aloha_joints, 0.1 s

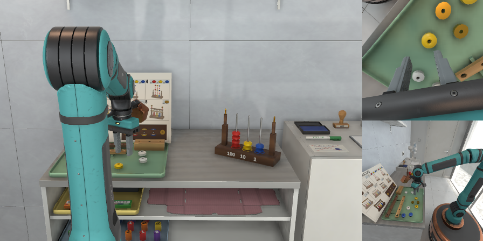R joints -17 -9 123 0 66 32, 517 137 70, 0 -1 -100, 25 97 -1, 38. Camera -658 -412 599, 91 27 -31, 28 -96 0
[-0.296, -0.152, 2.138, -0.009, 1.154, 0.554, 0.35]

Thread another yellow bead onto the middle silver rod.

[-0.335, -0.142, 2.170, -0.001, 1.111, 0.591, 0.35]
